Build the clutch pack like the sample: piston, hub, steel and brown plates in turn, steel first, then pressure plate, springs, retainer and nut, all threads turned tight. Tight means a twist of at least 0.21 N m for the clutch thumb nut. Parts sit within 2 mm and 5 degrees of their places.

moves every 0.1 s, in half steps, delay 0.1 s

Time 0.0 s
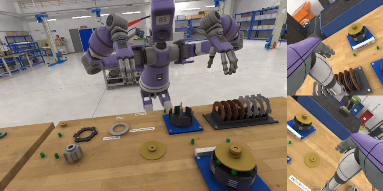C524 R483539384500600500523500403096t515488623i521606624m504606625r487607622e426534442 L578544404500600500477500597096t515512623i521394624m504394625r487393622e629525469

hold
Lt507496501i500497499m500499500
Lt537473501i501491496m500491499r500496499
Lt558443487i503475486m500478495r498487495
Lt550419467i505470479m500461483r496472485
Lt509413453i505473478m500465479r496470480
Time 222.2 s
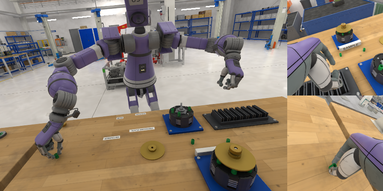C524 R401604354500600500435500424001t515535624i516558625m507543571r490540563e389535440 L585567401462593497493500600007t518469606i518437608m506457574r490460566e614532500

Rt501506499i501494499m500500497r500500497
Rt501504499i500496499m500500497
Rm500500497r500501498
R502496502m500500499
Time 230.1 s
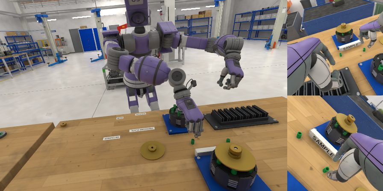C524 R541595361500600500533500405015t515525624i515568625m506544574r490540566e467527417 L585568401462593497493500600007t518469606i518437608m506457574r490460566e614532500

hold
R500500502
R500502502
R500510500
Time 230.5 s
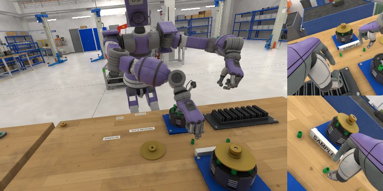C524 R541595361499600500533500406015t515525624i515568625m506544574r490540566e467527417 L585567401462593497493500600007t518469606i518437608m506457574r490460566e614532500

R500520502500502500500
R502528502
R500530500
R500530500
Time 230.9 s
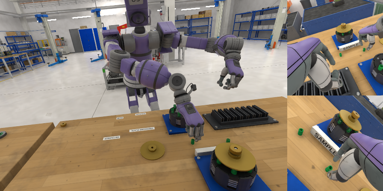C524 R541600361499600500532500405015t515525624i515568625m506544574r490540566e469530418 L585567401462593497493500600007t518469606i518437608m506457574r490460566e614532500

R500526500
R500516500
R500506500
hold
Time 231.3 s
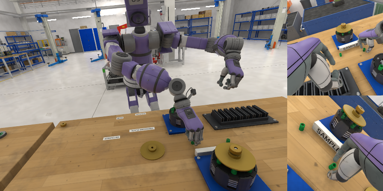C524 R541604361499600500532500405015t515525624i515568625m506544574r490540566e469532419 L585567401462593497493500600007t518469606i518437608m506457574r490460566e614532500

Rt500504500i499499500
Rt500506500i500496500
Rt500506500
Rt500505500i500496500
Rt500505500i500496500
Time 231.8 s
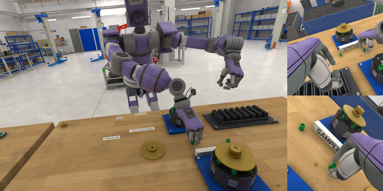C524 R541604361499600500532500405007t515531625i515564625m506543574r490540566e469532419 L585567401462593497493500600007t518469606i518437608m506457574r490460566e614532500

Rt500505500i500496500
Rt500505500i500496500
Rt500505500i501496500
Rt500503499i500497499
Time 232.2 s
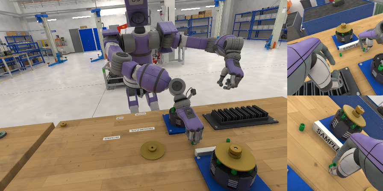C524 R541604361499600500532500405001t515536625i515561626m506543574r490540566e469532419 L585567401462593497493500600007t518469606i518437608m506457574r490460566e614532500

Rt501507497i501493497m500500498r500500498
Rt501508497i501492497m500500497r500500497
Rt501509497m500500497
Ri501492498m500500497r500500497
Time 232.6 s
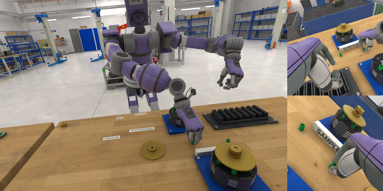C524 R541604361499600500532500405000t515536624i516560625m507544571r490541563e469532419 L585567401462593497493500600007t518469606i518437608m506457574r490460566e614532500

Rm500500497r500500497
Rm500500497
R500496500m500500497r500500497
R500478502500498500500
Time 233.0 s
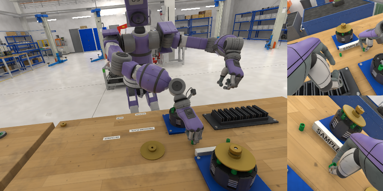C524 R541604361499600500532500405000t515537624i516560625m507544568r490541560e469532419 L585567401462593497493500600007t518469606i518437608m506457574r490460566e614532500

R501454506500496498500m500500497r500501497
R500434520500486498500e464452480
R500426536500476500500m500500497
R499430548500468500500r500501499
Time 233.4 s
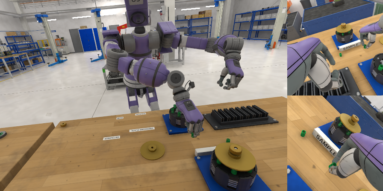C524 R541592365500600499541499409000t515537624i516560625m507544565r490542557e463524415 L585568401462593497493500600007t518469606i518437608m506457574r490460566e614532500

R500444554502464500500
R500456556502462500500m500501499r500501499
R500460556502462500500
R500464556502462502500
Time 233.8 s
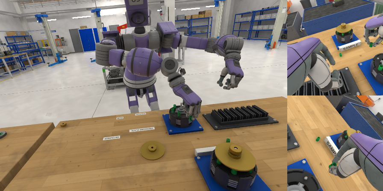C524 R541582376500600500563499422001t515537624i516560625m507545563r490543556e453518413 L585567401462593497493500600007t518469606i518437608m506457574r490460566e614532500

R500466556500464502500e474474497
R502466558500462500500e476474499
R500468558502462500500e476478499
R500468556502462500500e478482500
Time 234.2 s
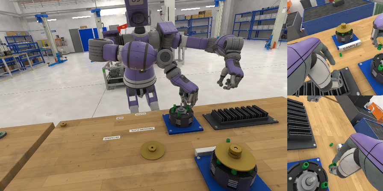C524 R541575388500600499581500442001t515537624i516560625m507545563r490543556e448513413 L585567401462593497493500600007t518469606i518437608m506457574r490460566e614532500

R500472556502464500500e482484500
R502472556500464500500
R500484554500464500500
R501498550500466500500
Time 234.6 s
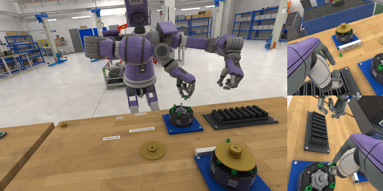C524 R542570400500600499593500464001t515537624i516560625m507545563r490543556e445511413 L585567401462593497493500600007t518469606i518437608m506457574r490460566e614532500

R501518544502470500500
R499542532502478502500
R500554520502486500500
R501556510500494500500
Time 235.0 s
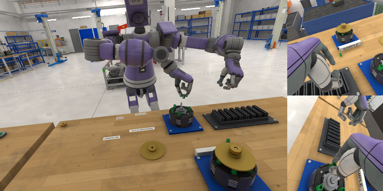C524 R542576407500600500598500480001t515537624i516560625m507545563r490543556e444515413 L585567401462593497493500600007t518469606i518437608m506457574r490460566e614532500

R500546504
R500528502e504508500
hold
hold
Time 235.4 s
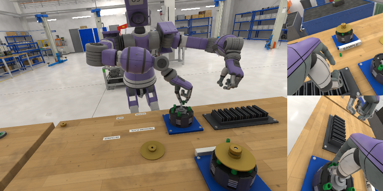C524 R542583407500600500598500481001t515537624i516560625m507545563r490543556e445518413 L585568401462593497493500600007t518469606i518437608m506457574r490460566e614532500

hold
hold
hold
R498504498498500498500
R494510501494500497500
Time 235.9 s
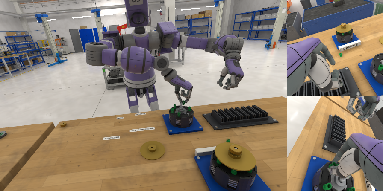C524 R542583407500600499598499481001t515537624i516560625m507545563r490543556e445518413 L585567401462593497493500600007t518469606i518437608m506457574r490460566e614532500

R494514501496500496500
R498514500
R500516500
R500516500t500506498i501494498
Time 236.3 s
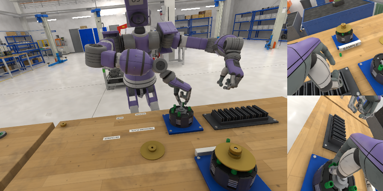C524 R541586407502600497598498481001t515537624i516560625m507545563r490543556e444520413 L585567401462593497493500600007t518469606i518437608m506457574r490460566e614532500

R500510500t500502499i500498499
Rt500499500i500501500
Rt500499500i500501500
Rt500498500i500502500
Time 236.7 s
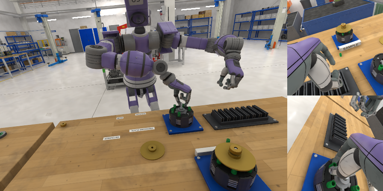C524 R541587407502600497598498481003t515535624i516561625m507545563r490543556e444521413 L585567401462593497493500600007t518469606i518437608m506457574r490460566e614532500

Rt500498500i499502500
Rt500494500i499504500m500500502r500499502
Ri500503500m500501504r500499505
Rm500499507r500499505
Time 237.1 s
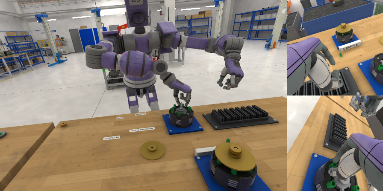C524 R541587407502600497598498481010t515530624i515565625m507545565r490542558e444521413 L585567401462593497493500600007t518469606i518437608m506457574r490460566e614532500

Rm500499504r500499506
Rm499498505r500499505
Rm499499504r500499504
hold
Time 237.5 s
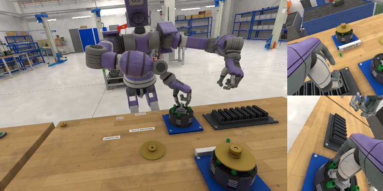C524 R541587407502600497598498481011t515529624i515566625m506543571r490540565e444521413 L585567401462593497493500600007t518469606i518437608m506457574r490460566e614532500

Rm500500502r500500501
Rm500501502r500500501
hold
Lt500502504i499496506
Lt500514514i497483515
Lt500529518i497467516
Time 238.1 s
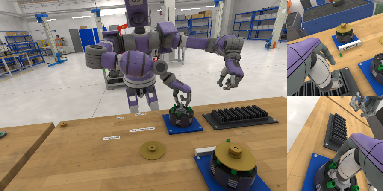C524 R541587407502600497598498481011t515529624i515566625m506544574r490540566e444521413 L585567401462593497493500600014t518473612i516431616m506457574r490460566e614532500

Lt500537512i499464508
Lt499529503
Lt497515499i501490498
Lt497506498
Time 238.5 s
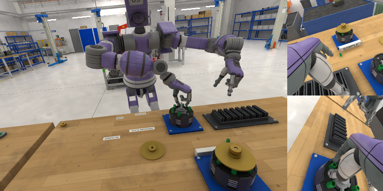C524 R541587407502600497598498481011t515529624i515566625m506544574r490540566e444521413 L585567401462593497493500600070t517510624i515395624m506457575r490460566e614532500

hold
R500496500 L500502498500498498500t500493501i500503501
R498478500 L497508486502492496500t500487502i500508502
R494456499500504498500 L493516473503486494500t500485501i500512501
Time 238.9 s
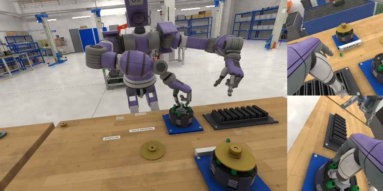C524 R541586407502600497598498481011t515529624i515566625m506544574r490540566e444520413 L585568400464593497491500600064t515507624i515399625m506457575r490460566e614532499

R475446493504514496500 L490526459505480491500t500490501i500510500
R454450487508524495500 L487534449507474487500i500506499
R442460482511532493500e432480507 L484538441506470485500i499508499
R440474482513534491500 L484538439506468485500t500499498i500511500
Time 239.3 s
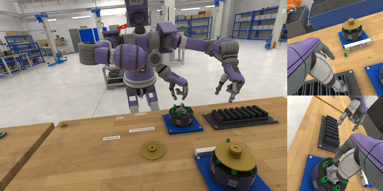C524 R533575405506600501594495466011t515529624i515566625m506544574r490540566e434516414 L583574390472596495474497597047t515496625i515411625m506457575r490460566e610536488

R440484482513534491500 L484538439506466485500t500493499i500512500
R440488482511534493500 L484540439506466483500t500491500i500512500
R438490482511534493500 L483538437506468483500t500490500i500512500
R438490482513534493500 L483540437508468483500t500490500i500505500
